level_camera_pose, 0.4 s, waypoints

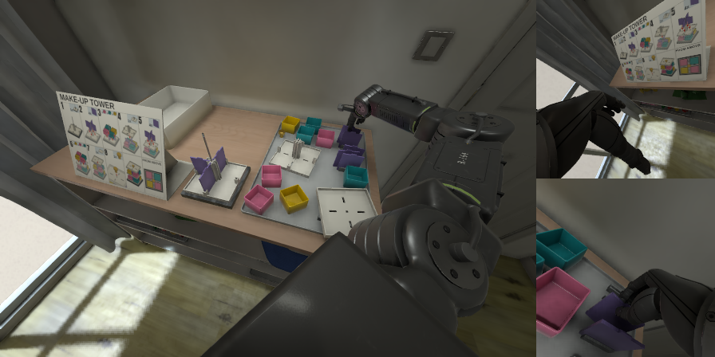R 350 436 666, 1 100 5, 37 -5 93, 0, tips 13 32 104, 20 45 105, 5 44 105, -8 34 55, -18 33 49. L -486 278 115, 0 100 0, 61 0 -79, 81, tips 13 10 103, 18 -89 104, 3 -90 105, -11 -90 102, -24 -88 86. Base. Head -38 49. Camera 526, 0 76 66, 100 0 0
R587609416501600505537495593000t500500500i500500500m500500500r500500500l500500500 L379569279500600500561500421081t500500500i500500500m500500500r500500500l500500500 B500500500 E500500

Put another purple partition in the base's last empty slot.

R585593419501600505537494593000t507542470i495480488m497478484r500500496l500500497 L378569279500600500561500421081
